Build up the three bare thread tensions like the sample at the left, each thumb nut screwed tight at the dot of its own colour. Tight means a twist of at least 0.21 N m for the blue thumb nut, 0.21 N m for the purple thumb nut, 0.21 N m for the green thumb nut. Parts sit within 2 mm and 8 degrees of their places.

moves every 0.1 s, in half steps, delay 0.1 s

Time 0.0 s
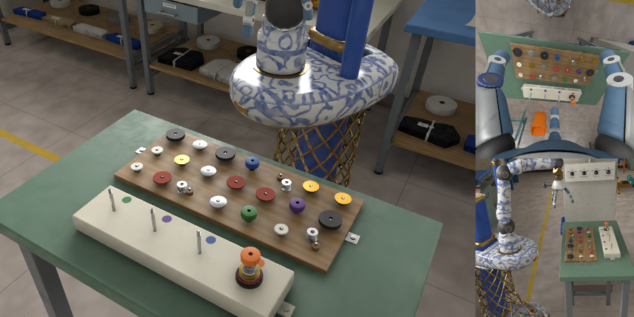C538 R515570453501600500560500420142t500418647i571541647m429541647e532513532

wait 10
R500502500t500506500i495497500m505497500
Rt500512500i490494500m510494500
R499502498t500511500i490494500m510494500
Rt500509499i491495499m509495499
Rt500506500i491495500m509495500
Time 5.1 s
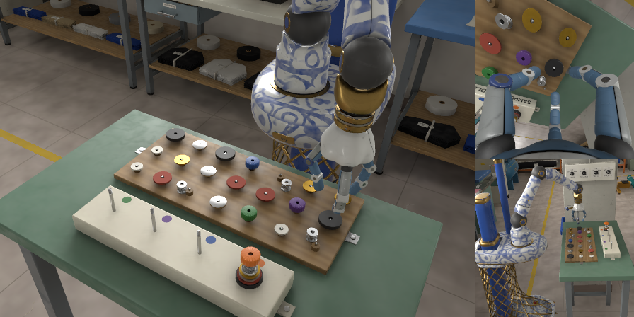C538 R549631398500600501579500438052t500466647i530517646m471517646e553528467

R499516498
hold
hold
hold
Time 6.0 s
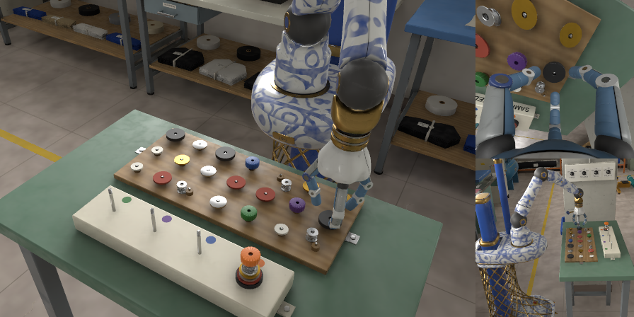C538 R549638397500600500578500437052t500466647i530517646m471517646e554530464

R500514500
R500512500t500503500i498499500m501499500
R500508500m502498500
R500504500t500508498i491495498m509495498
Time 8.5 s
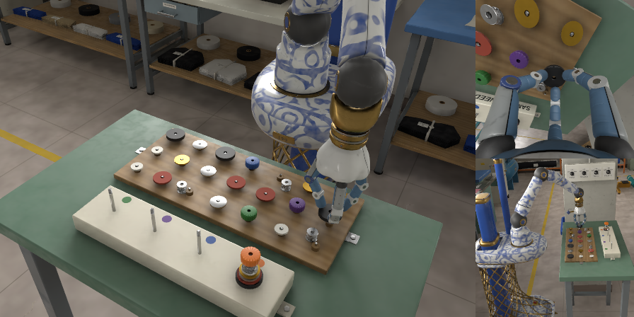C538 R547635396500600500578500437029t500478647i519512646m481512646e552530465

R414452468
R405464463t500514494i485491492m514491492
R402472462t500512495i487492493m512492494
R401478463t500513495i486491493
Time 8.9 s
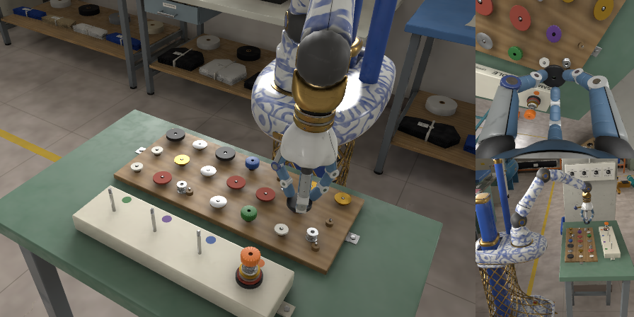C538 R529623389500600500578500437029t500478647i519512646m481512646e545531463

R401484463t500512495i487492493
R401490463t500514494i485491492m514491492
R402494462t500515493i483490491m516490491
R411500467t500517492i481489489m517489490
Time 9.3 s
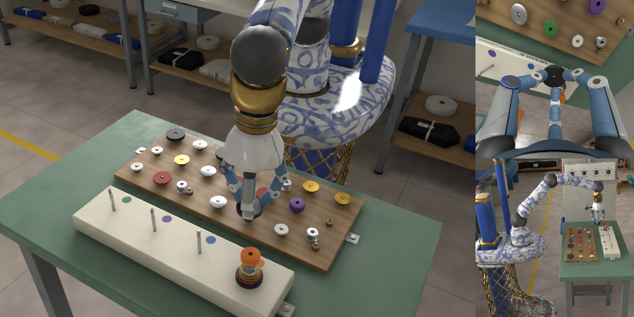C538 R507620380501600500578500437029t500478647i519512646m481512646e534540455

R425508472
R449512480i482489490
R473512489
R489506496t500514494i484490492m515490492
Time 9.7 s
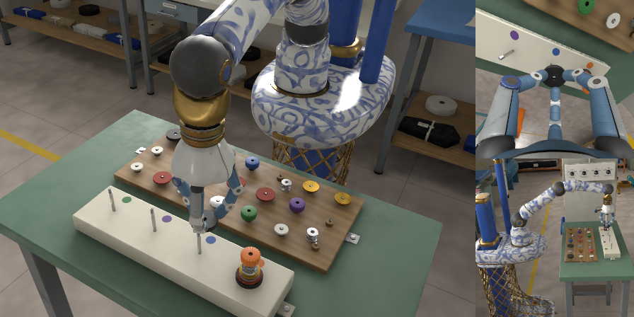C538 R491621374501600500578500437028t500478647i519512646m481512646e524552448

Rt500512495i487492493m512492494
R500500500
hold
hold
hold
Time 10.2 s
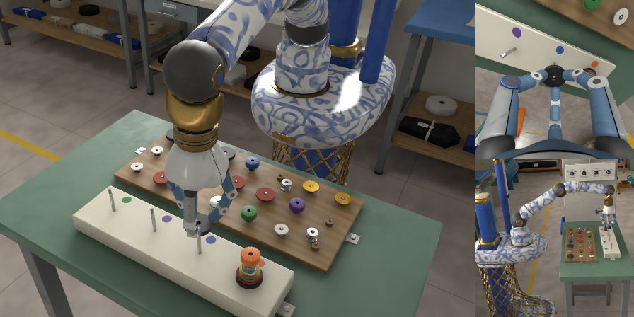C538 R490622373500600500578500437029t500478647i519512646m481512646e523553447

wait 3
R501500497
R500502496
R499504498
R500506500
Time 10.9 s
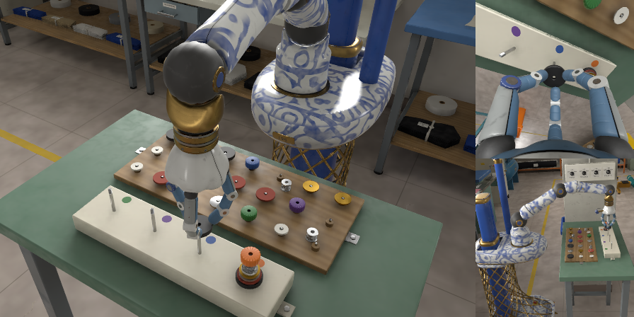C538 R490622373500600500578500437029t500478647i519512646m481512646e523554447

R500508500
R500512500
R500520500
R500528500
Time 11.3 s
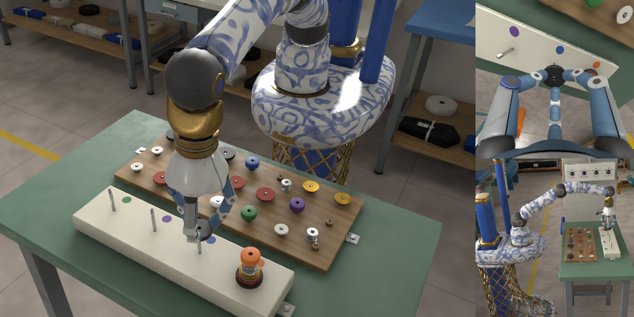C538 R490625373500600500578500437029t500478647i519512646m481512646e523554447

R500538500e509510491
R500544500e508512489
R500540500e501512493
R500532500e497508495
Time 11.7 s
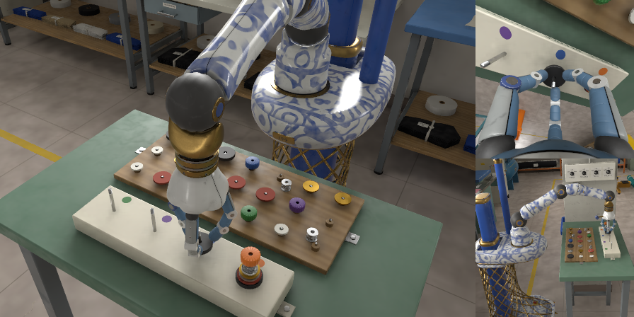C538 R490633373500600500578500437029t500478647i519512646m481512646e524556445

R500520500
R500510500i487492494
Rt500507497i492495496m507495496
Rt500498499i500500499m499499499
